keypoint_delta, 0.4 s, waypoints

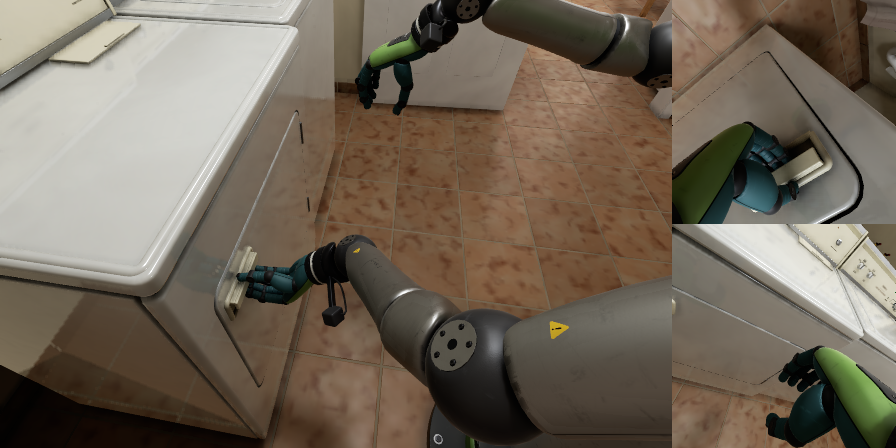R 88 371 623, 0 100 0, -90 0 44, 44, tips 16 20 124, 21 77 125, 4 81 125, -12 80 122, -28 81 109. L -173 570 350, -99 -7 11, 7 -100 -1, 16, tips 15 -30 124, 21 -63 126, 4 -60 126, -13 -64 122, -28 -63 110. Camera 1250, -1 76 65, 100 1 0

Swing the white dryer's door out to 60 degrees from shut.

R498500496505501499495500502t499495501i500501501m500498501r500500500 L507499501499516496501484495t504465484i499521492m500511495r501506498l501503499
